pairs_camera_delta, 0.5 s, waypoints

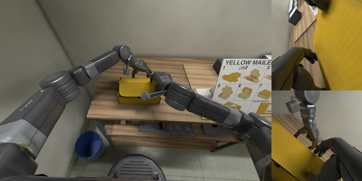R 95 -20 566, -6 30 95, -14 -95 29, 52, tips 14 14 124, 23 82 126, 6 81 125, -10 41 65, -21 40 58. L 33 -88 723, -1 47 88, -100 6 -4, 74, tips 15 -2 124, 24 -91 125, 7 -91 125, -10 -40 66, -21 -40 60. Base. Head 2 50. Camera 1402, 0 -62 -79

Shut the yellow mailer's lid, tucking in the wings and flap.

R: position x=+1 y=-1 z=+7 rotation rx=+14.1 ry=-2.7 rz=+0.1 grip=-4 thumb thumb_x=+1 thumb_y=+2 thumb_z=+0 index index_x=+1 index_y=-4 index_z=-1 middle middle_x=+0 middle_y=-1 middle_z=+0 ring ring_x=+0 ring_y=-1 ring_z=+1 little little_x=+0 little_y=+0 little_z=+0 | L: position x=+0 y=+0 z=+0 grip=+1 thumb thumb_x=+0 thumb_y=+0 thumb_z=+0 index index_x=+0 index_y=+0 index_z=+0 middle middle_x=+0 middle_y=+0 middle_z=+0 ring ring_x=+0 ring_y=+0 ring_z=+0 little little_x=+0 little_y=+0 little_z=-1 | base forward=+0 left=+0 turn_left=+0.0
